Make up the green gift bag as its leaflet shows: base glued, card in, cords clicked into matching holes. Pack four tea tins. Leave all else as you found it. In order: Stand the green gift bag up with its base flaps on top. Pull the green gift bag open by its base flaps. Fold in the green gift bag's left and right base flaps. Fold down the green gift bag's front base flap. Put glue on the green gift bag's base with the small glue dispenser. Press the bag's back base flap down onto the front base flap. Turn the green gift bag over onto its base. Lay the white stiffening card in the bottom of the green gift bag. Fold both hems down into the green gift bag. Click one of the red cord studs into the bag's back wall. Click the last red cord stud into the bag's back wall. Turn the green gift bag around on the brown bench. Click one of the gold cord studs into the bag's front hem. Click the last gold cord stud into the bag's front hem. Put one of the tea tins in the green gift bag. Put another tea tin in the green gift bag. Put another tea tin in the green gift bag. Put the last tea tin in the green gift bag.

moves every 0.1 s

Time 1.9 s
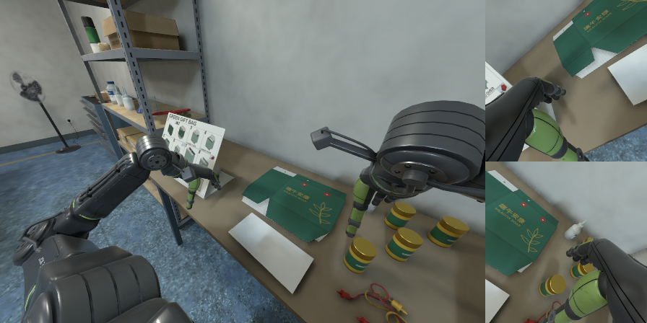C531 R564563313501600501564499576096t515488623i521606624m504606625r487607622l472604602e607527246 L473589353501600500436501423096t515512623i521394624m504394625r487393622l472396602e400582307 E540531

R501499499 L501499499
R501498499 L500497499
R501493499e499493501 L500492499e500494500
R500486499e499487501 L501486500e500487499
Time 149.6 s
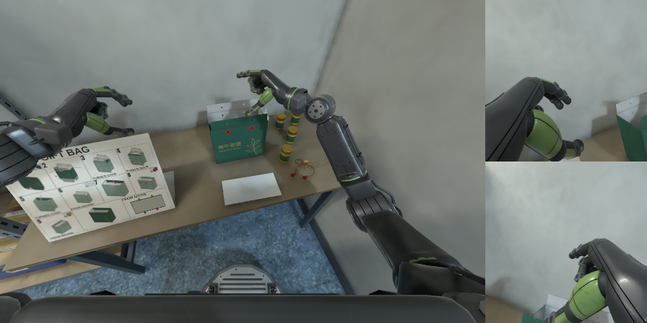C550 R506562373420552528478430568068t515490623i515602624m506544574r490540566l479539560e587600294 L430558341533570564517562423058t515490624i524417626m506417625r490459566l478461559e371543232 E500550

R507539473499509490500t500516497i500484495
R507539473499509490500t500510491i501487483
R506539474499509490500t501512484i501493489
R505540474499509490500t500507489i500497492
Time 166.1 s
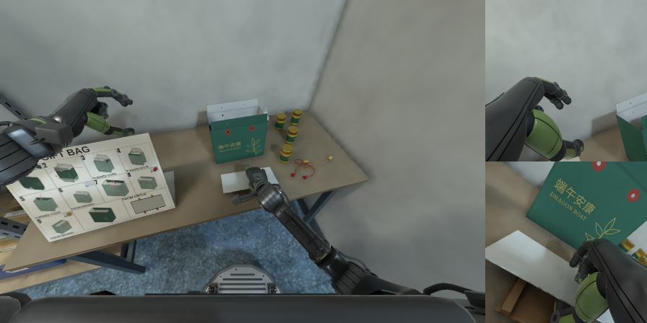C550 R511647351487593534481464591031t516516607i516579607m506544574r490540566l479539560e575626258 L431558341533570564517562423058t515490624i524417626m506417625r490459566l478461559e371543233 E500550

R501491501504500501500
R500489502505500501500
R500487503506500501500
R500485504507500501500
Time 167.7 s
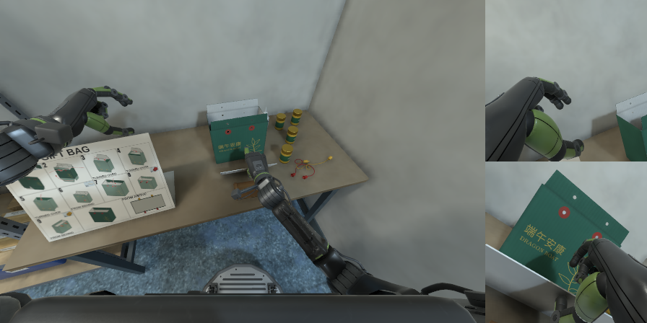C550 R509629362482576562484436575031t516516607i516579607m506544574r490540566l479539560e572627259 L431558341533570564517562423058t515490624i524417626m506417625r490459566l478461559e371543233 E500550

R501499499
Rt500504499i500495500
R501500498499500500500t500505499
R501501497498500500500i501495500
R501501497497500500500t501504500i501495500
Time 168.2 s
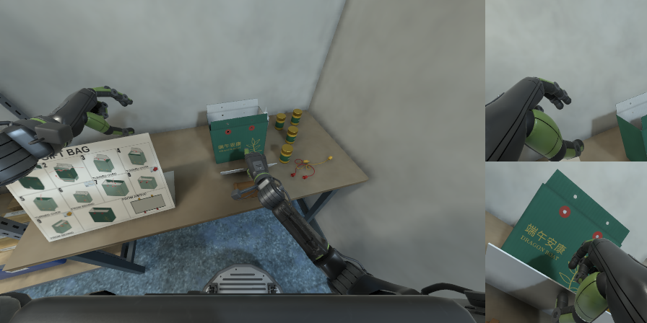C550 R509629361482577561484437576024t516520606i516574607m506544574r490540566l479539560e572627259 L431558341533570564517562423058t515490624i524417626m506417625r490459566l478461559e371543233 E500550

R502501497497500500500i501495500
R502501497498500499500i500495500
R501501498497500499500t500502500i500495500
R501500498497500500500t500503500i500495500
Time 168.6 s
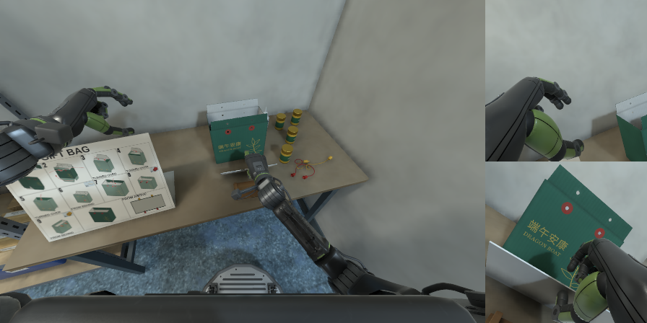C550 R509630360483580557484440579018t517522606i517568608m506544574r490540566l479539560e573626260 L431558341533570564517562423058t515490624i524417626m506417625r490459566l478461559e371543233 E500550

R501500497497500500500t500504500i500495500
R501501497497500499500i501495500
R501501498498500499500t501504500i501495500
R501501497497500500500i501495500
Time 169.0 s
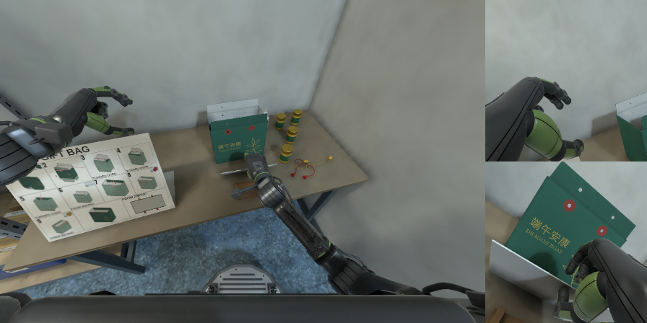C550 R509631359483582554483444581011t517527606i518562608m506544574r490540566l479539560e573626260 L431558341533570564517562423058t515490624i524417626m506417625r490459566l478461559e371543233 E500550

R501501497497500500500t500504500i500495500
R502501497497500499500t500504500i500495500
R502501497497500499500t500504500i500495500
R501500497498500500500t500504500i501495500
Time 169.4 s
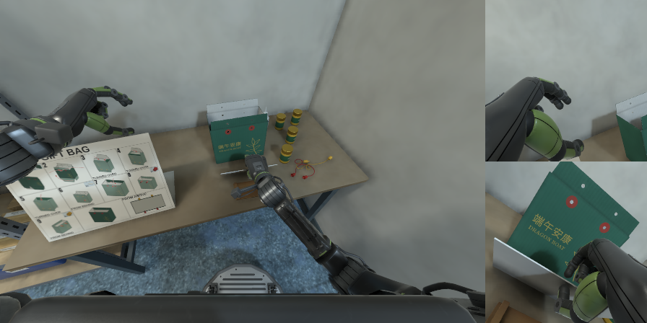C550 R509632358484585550483448583004t517531607i518557608m506544574r490540566l479539560e574626261 L431558341533570564517562423058t515490624i524417626m506417625r490459566l478461559e371543233 E500550

R501500498498500500500t500504500i501495500
R501500498t500504500i500495500
Rt500504500
Rt500504500
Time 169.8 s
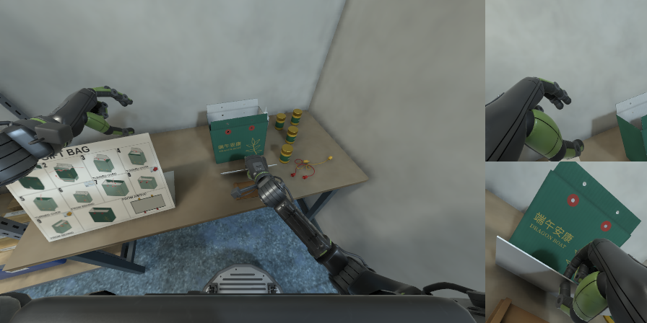C550 R509632357484586548483449584000t517536607i519552608m506544574r490540566l479539560e574626261 L431558341533570564517562423058t515490624i524417626m506417625r490459566l478461559e371543233 E500550

Rt500499499i500499499
Rt501506496i502493495m500500498r500500498l500500499
Rt502512491i503487490m500500497r500500497l501500497
Rt502518489i503484488m500500497
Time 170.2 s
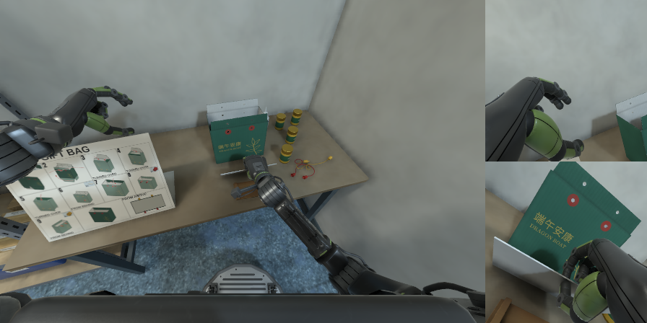C550 R509632357484586548483449584000t518537606i522550607m506544573r490540565l479539559e574626261 L431558341533570564517562423058t515490624i524417626m506417625r490459566l478461559e371543233 E500550

Rm500500497r500500497l501501497
R501497500i503484488m500500497r500500497l501500497
R501486499t503518489m500500497
R502473497499500500500m500500497r500500497l500500498
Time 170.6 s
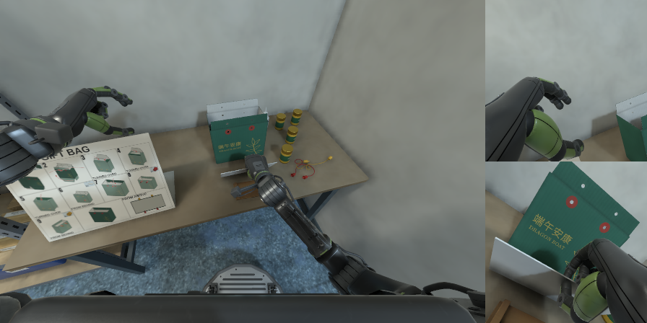C550 R509629357484586548483449584000t517537606i520550608m506544569r491540561l479539555e574625262 L431558341533570564517562423058t515490624i524417626m506417625r490459566l478461559e371543233 E500550

R501464497498500499500m500500497r500500497l500500498e500493519
R501460499497500499500
R500454502495500499500m500500497r500501498l500501498e498484539
R500449504492500498500e499474552
